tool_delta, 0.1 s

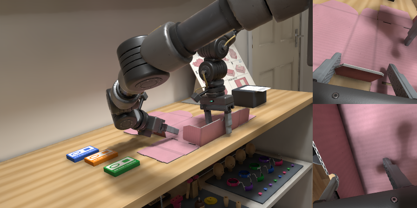R 187 367 985, 5 100 -6, -69 7 72, 68. L -2 358 1012, 60 50 62, 72 0 -70, 88. Base. Camera 384, -2 25 97, 100 9 0

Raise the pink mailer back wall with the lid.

R500502506501500500501 L507507490497513502499 B500500500
